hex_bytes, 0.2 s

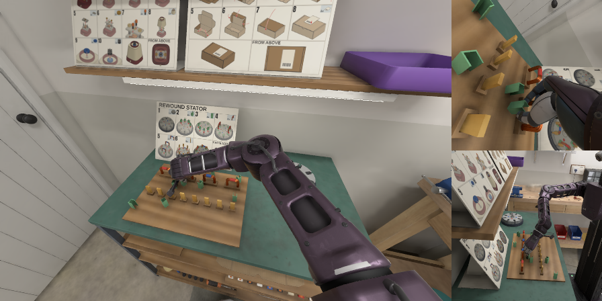R -188 513 426, 21 94 28, -81 0 59, 7, tips 12 25 104, 13 53 105, 5 36 62, -8 34 56, -18 33 50. Base. Head -7 39. Camera 1418, 0 63 77, 100 0 0

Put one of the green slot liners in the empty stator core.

800800800800800800FFF80E8367F480E7BA7F08028017E98008007E68038007EC800800800800800
